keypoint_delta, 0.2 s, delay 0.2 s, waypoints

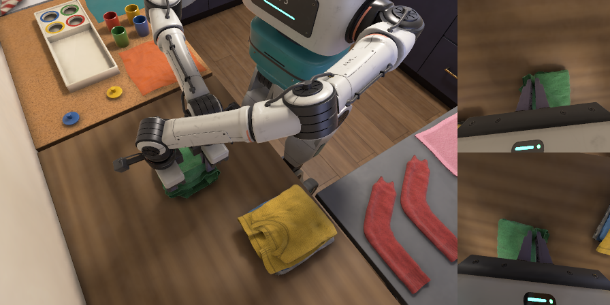R -63 754 414, -4 100 7, 53 8 -84, 10. L -162 753 352, -4 100 6, -53 -8 84, 8. Base. Camera 808, -1 86 52, 100 1 0

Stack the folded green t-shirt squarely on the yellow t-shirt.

R501497501503501495498500502 L498497501504502494499500501 B500500500
